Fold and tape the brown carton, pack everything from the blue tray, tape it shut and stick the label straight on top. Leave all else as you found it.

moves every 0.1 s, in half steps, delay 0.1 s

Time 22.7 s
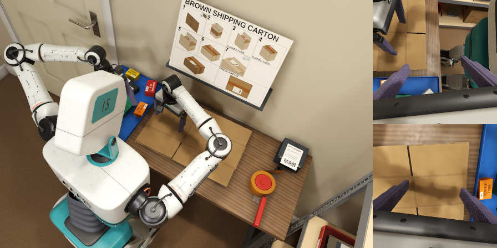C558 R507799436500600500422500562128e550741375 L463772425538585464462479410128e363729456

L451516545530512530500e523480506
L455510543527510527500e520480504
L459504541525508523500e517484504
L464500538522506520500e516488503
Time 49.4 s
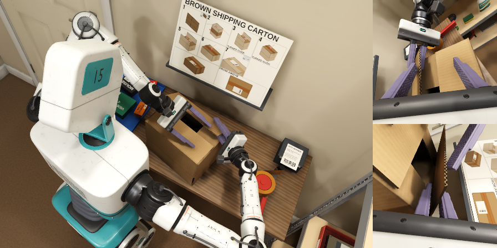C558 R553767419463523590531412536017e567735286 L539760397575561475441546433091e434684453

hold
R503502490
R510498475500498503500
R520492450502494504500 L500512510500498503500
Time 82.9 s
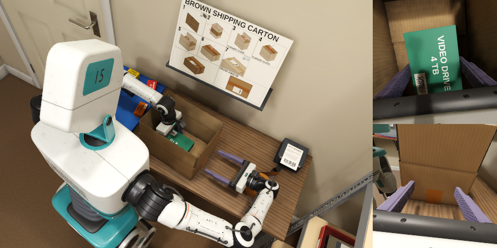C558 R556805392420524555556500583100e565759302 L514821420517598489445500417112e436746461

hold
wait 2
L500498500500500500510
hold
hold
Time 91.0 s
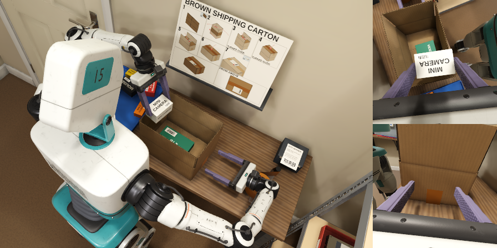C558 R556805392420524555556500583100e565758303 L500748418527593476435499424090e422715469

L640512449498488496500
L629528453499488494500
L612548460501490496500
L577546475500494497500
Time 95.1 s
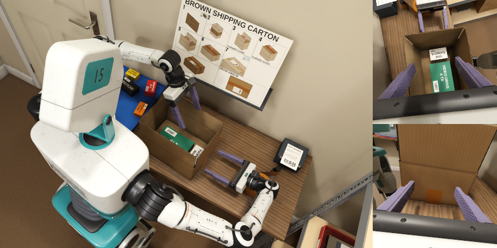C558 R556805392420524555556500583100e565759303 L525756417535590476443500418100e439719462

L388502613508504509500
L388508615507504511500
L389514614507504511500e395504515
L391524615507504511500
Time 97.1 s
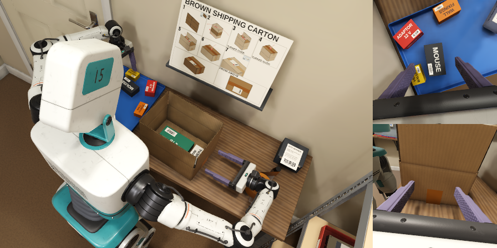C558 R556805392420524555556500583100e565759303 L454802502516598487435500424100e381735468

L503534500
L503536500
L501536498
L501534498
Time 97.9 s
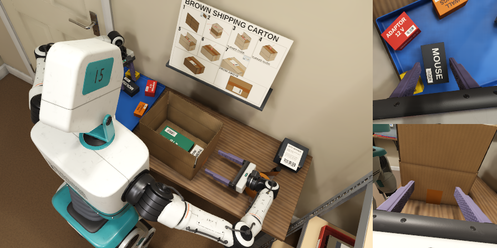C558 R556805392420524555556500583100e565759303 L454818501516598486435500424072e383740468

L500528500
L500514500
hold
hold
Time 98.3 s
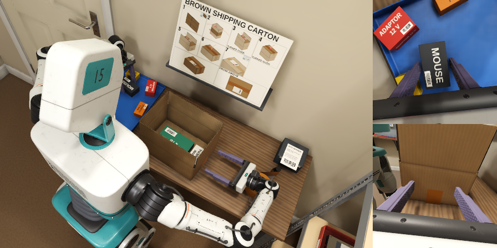C558 R556805392420524555556500583100e565759303 L454823501516598486435500424072e384742467

hold
L499500502500500500460
L500500500500500500460
L500500500500500500460
L500500500500500500460
L500500500500500500490
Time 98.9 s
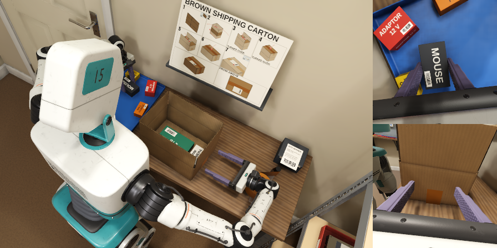C558 R556805392420524555556500583100e565759303 L454823501516598486435500424057e384742467

L500500500500500500490
L501482498500500500490
L501452496
L504422488
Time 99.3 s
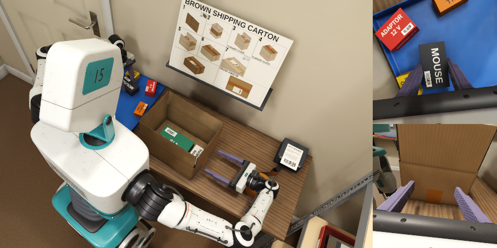C558 R556805392420524555556500583100e565759303 L455820501516598487435500424056e383742467

L507404475
L517392460
L530382444498502499500
L544380430e514462509
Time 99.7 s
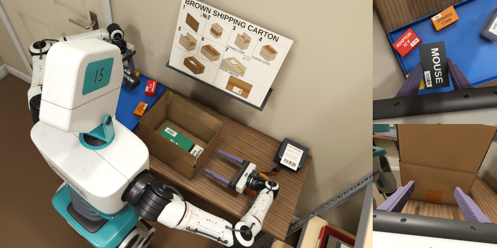C558 R556805392420524555556500583100e565759303 L457798494516598487435501424056e380735468

L556384422497498500500e531460512
L567394415e551460516
L575402411499498502500
L577412405500496500500
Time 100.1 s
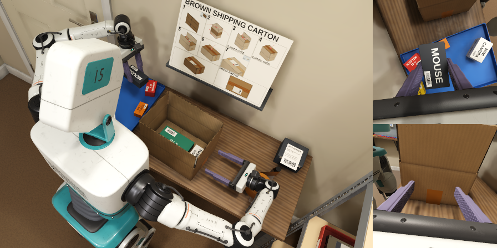C558 R556805392420524555556500583100e565758303 L470773477516598487436500423056e386727470

L579422399498494499500
L581436393498494499500
L585454386500494500500
L586470382500494500500
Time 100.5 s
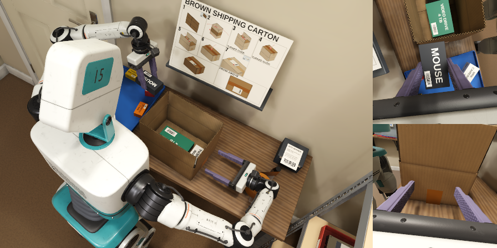C558 R556805392420524555556500583100e565759303 L487757454516598488439500421056e404719472

L587484380498492499500
L580508389498492499500
L567542408498494499500
L546548440
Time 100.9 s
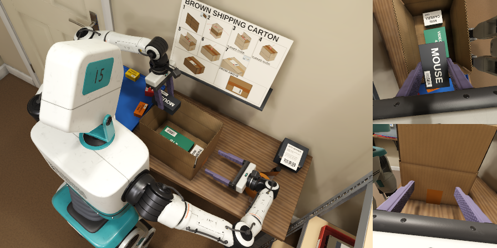C558 R556805392420524555556500583100e565759303 L505757428516598489443500418056e427714467

L520526475e515502494
L504506495e496500502
Le496502502
hold
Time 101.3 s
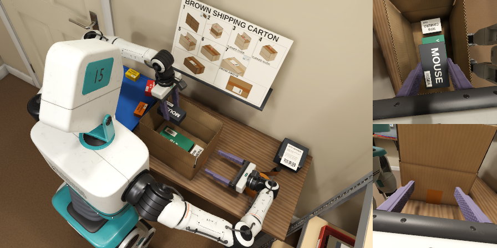C558 R556805392420524555556500583100e565759303 L509762422517598488444500417056e434715465

L500528503500498500500
L499578502
L499612502
L500620500
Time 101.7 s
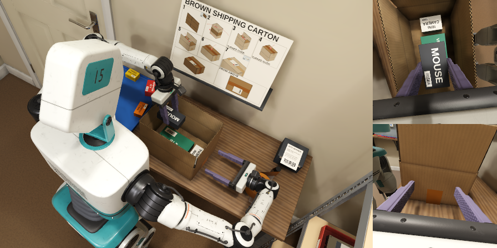C558 R556805392420524555556500583100e565759303 L509773422517598489445500417056e433720465

L500620500
L500620500
L500610500
L499590502
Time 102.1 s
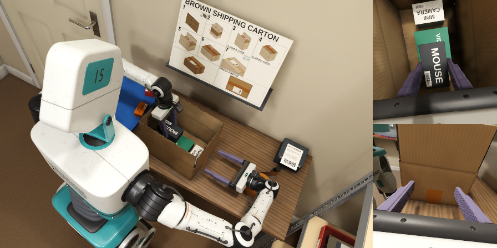C558 R556805392420524555556500583100e565759303 L509800422517598488445500417056e431734466

L499564502
L500540500
L500520500
L500506500
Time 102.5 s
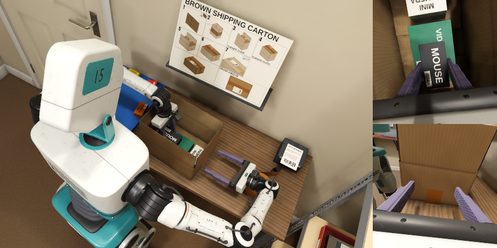C558 R556805392420524555556500583100e565759303 L509813423517598488445500417056e431742465

hold
hold
L500500500500500500512
hold
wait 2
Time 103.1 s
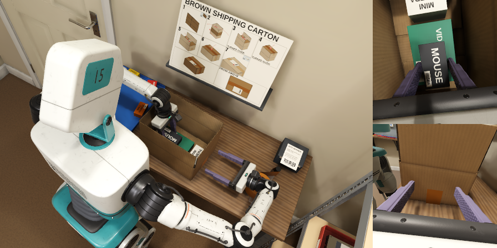C558 R556805392420524555556500583100e565759303 L509813423517598489445500417068e431742465

L500482500
L500454500
L500422500
L500396500
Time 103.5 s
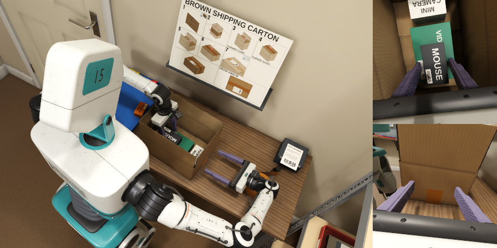C558 R556805392420524555556500583100e565759303 L509806423517598489445500417068e431740465

L500380500
L500378500
L501378498
L501376498
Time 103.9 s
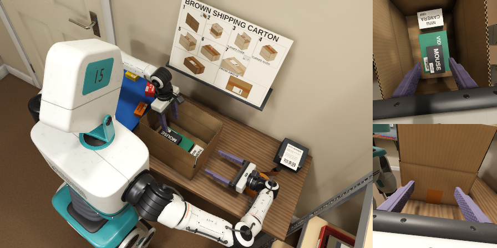C558 R556805392420524555556500583100e565759303 L509780423518598489445500417068e432727466

L483386517500498500500
L454406553500494500500
L428438586499490502500e414470523
L411474606499486502500e392496525
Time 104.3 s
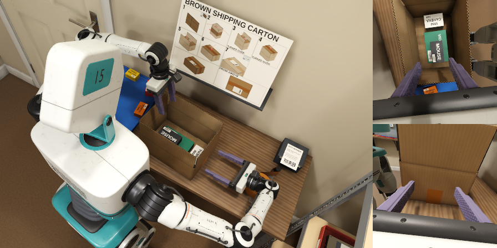C558 R556805392420524555556500583100e565759303 L503757430518598489447501415068e428715467

L408510610500484500500e383522521
L409542606502484501500e385536512
L420574592500486503500e395544502
L438606573500488503500e413550496
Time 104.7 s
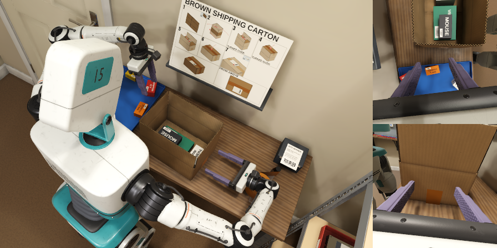C558 R556805392420524555556500583100e565758303 L483761454520598491458500409068e403718472

L455628556502490501500e431554490
L467636540502492501500e452550489
L477632525
L487620516
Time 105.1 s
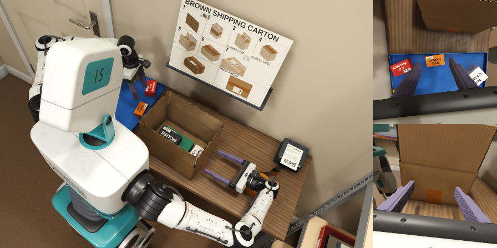C558 R556805392420524555556500583100e565758303 L474789465519598492464500407068e387730470

L494586508
L497538503
hold
hold
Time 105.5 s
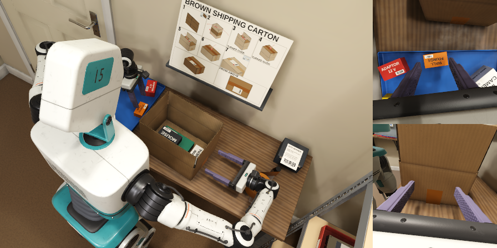C558 R556805392420524555556500583100e565759303 L473804467519598493464500407068e384737469

L500500500
L500508500500498500522
L500522500
L500534500
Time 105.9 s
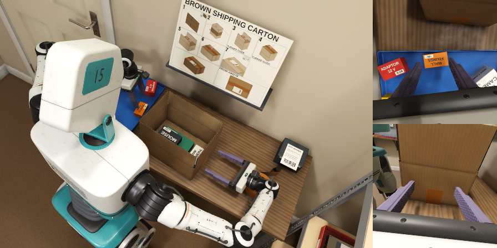C558 R556805392420524555556500583100e565759303 L473805467519598493465500406068e384737469

L500536500
L503534500
L502534501
L502534501
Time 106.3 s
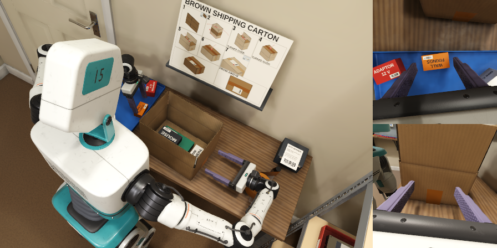C558 R556805392420524555556500583100e565759303 L473813467519598493465500406090e385740468

L500532500
L500530500
L500528500
L500522500
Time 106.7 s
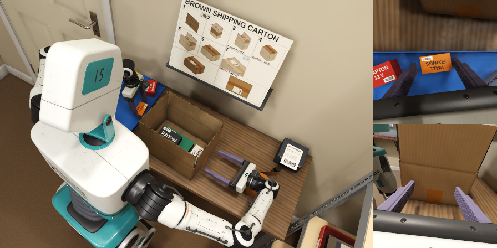C558 R556805392420524555556500583100e565759303 L473820467519598493465500406090e386743468

hold
L500502500
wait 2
L500500500500500500460
L500500500500500500460
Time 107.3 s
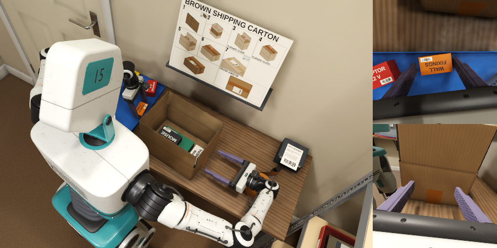C558 R556805392420524555556500583100e565759303 L473822467519598493465500406090e386744467

L500500500500500500460
L500500500500500500460
L500500500500500500490
L500500500500500500490
L500482500500500500490
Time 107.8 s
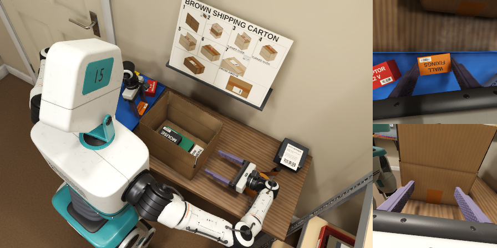C558 R556805392420524555556500583100e565759303 L473822467519598493465500406075e386744467

L500450500
L500420500
L501400498e497458507
L503380497500502500500e501450508
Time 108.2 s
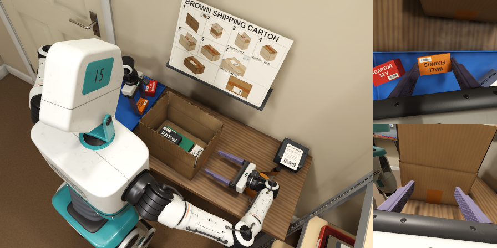C558 R556805392420524555556500583100e565759303 L473813467519598493465500406075e385740468

L504364495e511448509
L510354490499504502500e522446510
L518352481
L533362465500506500500
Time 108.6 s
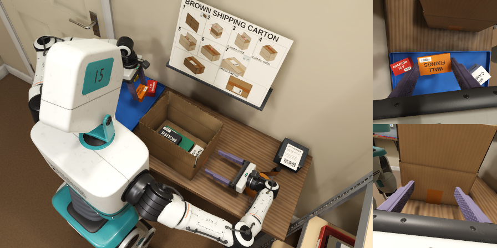C558 R556805392420524555556500583100e565759303 L474783466519598493463501407075e386729470

L555378445500510500500
L577406424500512500500
L594440406500512500500
L603468396500512500500
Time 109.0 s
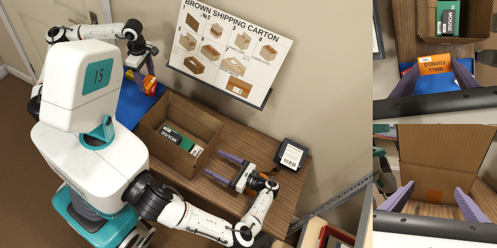C558 R556805392420524555556500583100e565759303 L485757454519598492457500410075e403717471

L605484392498512499500
L605496392500510497500
L605508392500510497500e614480451
L599526400500510497500
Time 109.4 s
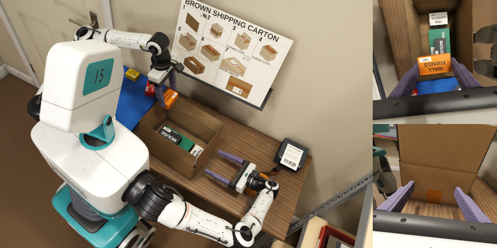C558 R556805392420524555556500583100e565759303 L508752430517598490450500414075e431711465

L585552417500508497500
L558552444
L526526477
hold
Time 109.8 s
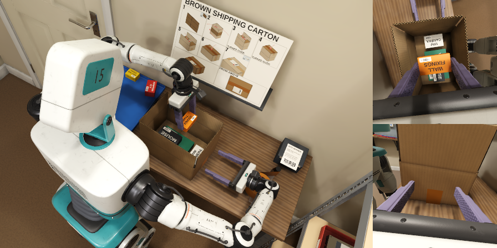C558 R556805392420524555556500583100e565759303 L526761411516598489445500417075e450712454

hold
hold
hold
L500544500495500493500
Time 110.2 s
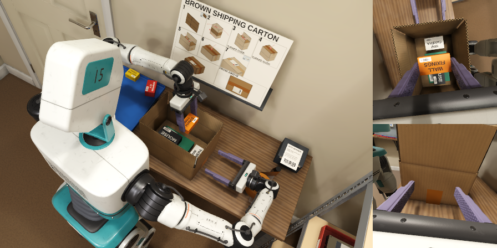C558 R556805392420524555556500583100e565759303 L526761411517598489445500417075e450713454

L499588502492500488500
L497612503493500489500
L499620502
L498624499
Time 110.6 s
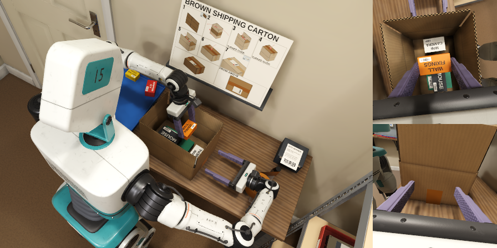C558 R556805392420524555556500583100e565758303 L526777412523596485445500417075e446723459

L498622499
L500606500500500500500
L499584502
L500554500
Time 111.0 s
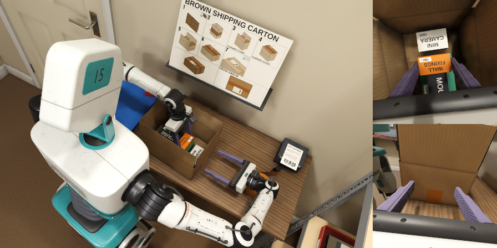C558 R556805392420524555556500583100e565758303 L526804411523596485445500417075e445737458

L500532500
L500514500
hold
hold
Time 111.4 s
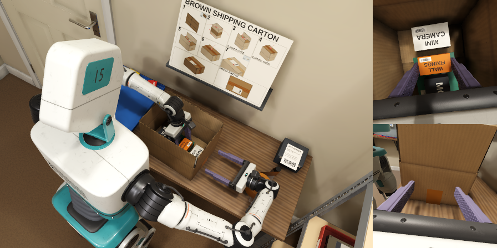C558 R556805392420524555556500583100e565758303 L526812411523596485445500417075e444741458

L500498500500500500511
hold
hold
hold
L500496500
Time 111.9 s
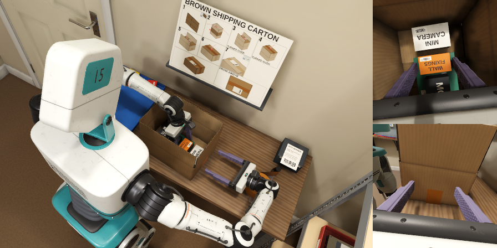C558 R556805392420524555556500583100e565758303 L526812411523596485445500417086e444741458

L500472500
L500440500
L500408500
L500388500
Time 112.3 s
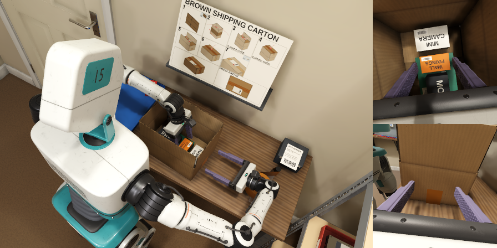C558 R556805392420524555556500583100e565759303 L526805411524596485445500417086e444738458

L500380500
L500378500
L501378498
L494384501500506500500
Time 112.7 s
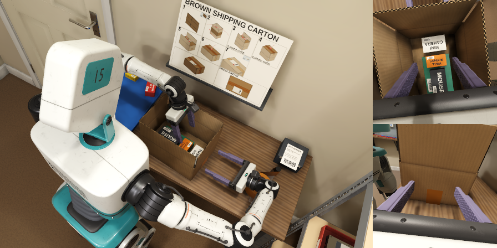C558 R556805392420524555556500583100e565759303 L526779412524596485445500417086e445725459

L460410511500530500500
L421440524498556499500
L398468530497570497500
L388486533497572500500
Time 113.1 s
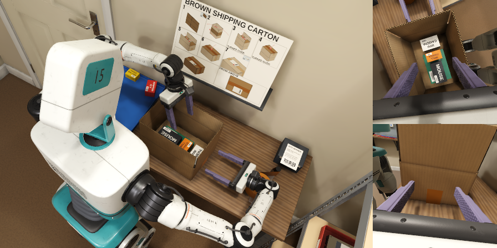C558 R556805392420524555556500583100e565759303 L517759414521596480428501431086e440716462

L387496532499574502500
L387502532497574500500
L388508533497574500500e428506519
L391514533500576500500e423486515
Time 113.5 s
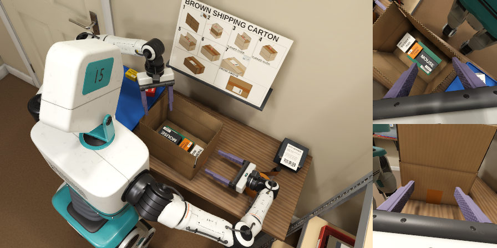C558 R556805392420524555556500583100e565759303 L493757421508595470402502479086e424721469

L395520531500576500500e424482511
L398526530497576500500e428486506
L399536532498578499500e432490501
L405546531498576499500e437492498
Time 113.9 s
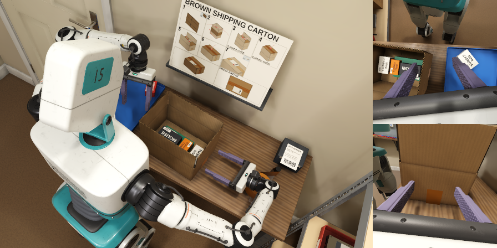C558 R556805392420524555556500583100e565758303 L470761428492595470407504536086e407718471

L411560531498574499500e440508498
L416576530498572499500e446530497
L424594531499566502500e454542496
L432604530501558506500e467542493
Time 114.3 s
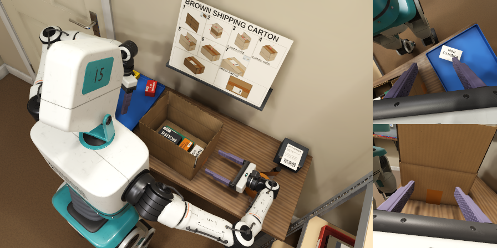C558 R556805392420524555556500583100e565758303 L450774435479595477441506581086e393721471

L450602526504548511500
L467588522506536515500e519526502
L484552513507518511500
L496516505
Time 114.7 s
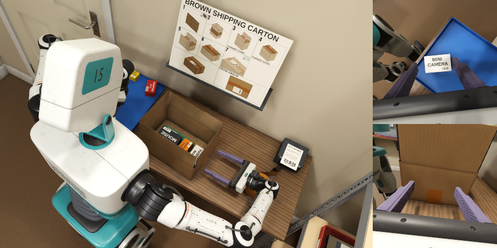C558 R556805392420524555556500583100e565758303 L438796441465593489474502597086e390729471

hold
hold
L502514501500500500522
L502530501
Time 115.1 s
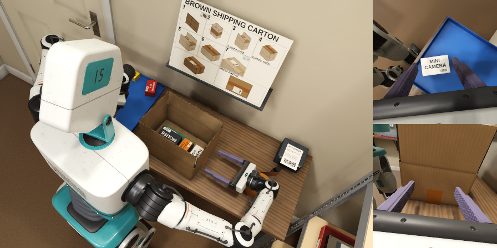C558 R556805392420524555556500583100e565759303 L438798442464593491476500597086e391729471

L501536498
L501536498
L500534500
L500534500
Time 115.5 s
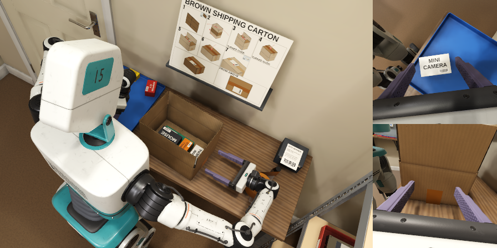C558 R556805392420524555556500583100e565759303 L438805442463593491476500597108e392733471

L500538500
L500538500
L500538500
L500536500
